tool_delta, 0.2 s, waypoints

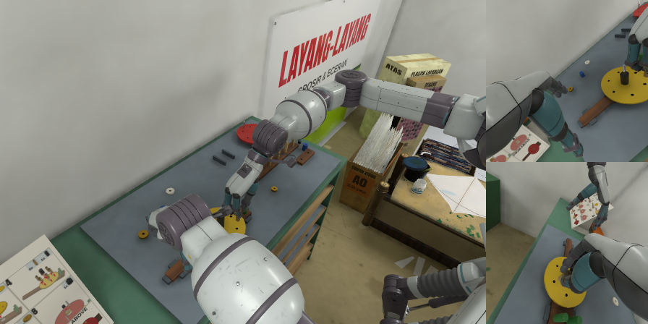R 40 730 667, -2 100 -3, -74 -4 -67, 4, tips 22 44 153, 33 69 155, 9 69 154. L -134 677 480, 1 100 0, 65 -1 -76, 119, tips 21 14 152, 34 -129 154, 9 -130 155. Base. Camera 1677, 4 63 78, 100 -7 0

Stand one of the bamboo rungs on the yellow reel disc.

R504504523499500500496t500508498i499496499m500496498 L501499499500500500500t500500500i499499500m500500500 B500500500
